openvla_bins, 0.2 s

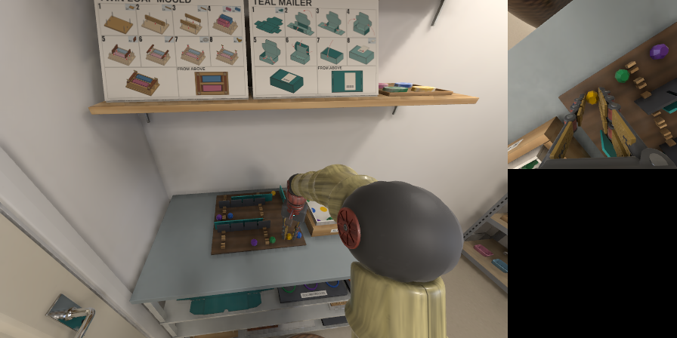R 157 288 774, -1 83 55, -92 -23 33, 26. Base. Camera 706, 0 -83 -56

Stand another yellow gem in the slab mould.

128 109 115 128 128 128 36 128 128 128
